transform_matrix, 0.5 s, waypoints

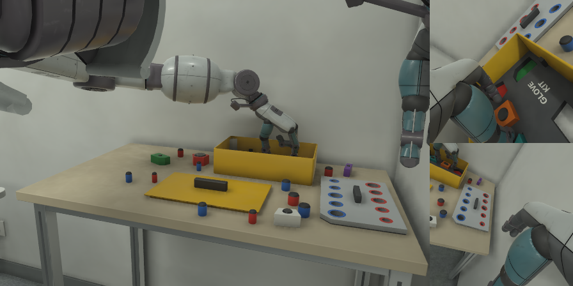R 444 -464 237, 0 0 -100, 100 0 0, 119, tips 21 -14 152, 30 130 154, 6 130 155. L 887 -62 44, 18 1 -98, -22 97 -3, 33, tips 21 -21 153, 21 -95 155, 9 -54 92. Base. Camera -99 -505 351, 79 56 -25, 58 -81 2
right matrix: 0.001 1.000 0.001 0.444 1.000 -0.001 0.001 -0.464 0.001 0.001 -1.000 0.237; gripper: 0.119; thumb: 0.021 -0.014 0.152; index: 0.030 0.130 0.154; middle: 0.006 0.130 0.155
left matrix: -0.958 -0.221 0.185 0.887 -0.222 0.975 0.013 -0.062 -0.183 -0.029 -0.983 0.044; gripper: 0.033; thumb: 0.021 -0.021 0.153; index: 0.021 -0.095 0.155; middle: 0.009 -0.054 0.092
base: 0.000 0.000 0.000

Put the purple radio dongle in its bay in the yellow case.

right matrix: 0.001 1.000 0.001 0.444 1.000 -0.001 0.000 -0.464 0.000 0.001 -1.000 0.237
left matrix: -0.958 -0.221 0.185 0.887 -0.223 0.975 0.013 -0.061 -0.183 -0.029 -0.983 0.107; gripper: 0.034; thumb: 0.022 -0.021 0.153; middle: 0.009 -0.055 0.093
